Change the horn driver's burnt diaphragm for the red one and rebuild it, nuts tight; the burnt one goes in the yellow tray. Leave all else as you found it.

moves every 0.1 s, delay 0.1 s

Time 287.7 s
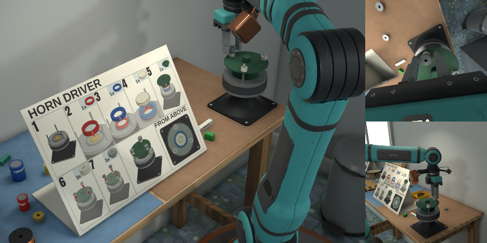C536 R539666566500600500584500554034

R500499499500435500500
R501499499500426500500
R501499499500423500500
R501499499500422500500
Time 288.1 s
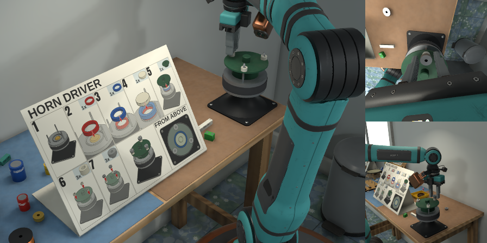C536 R539666566500600500534500594034

R500499499500422500500
R500499499500422500500
R500499499500422500500
R500499499501422500500
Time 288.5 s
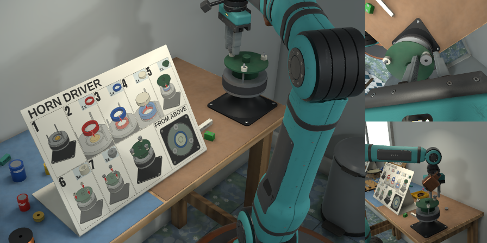C536 R539666566499600500454500589034

R501499499501422500500
R501499499501421500500
R501499499500421500500
R500499499500421500500
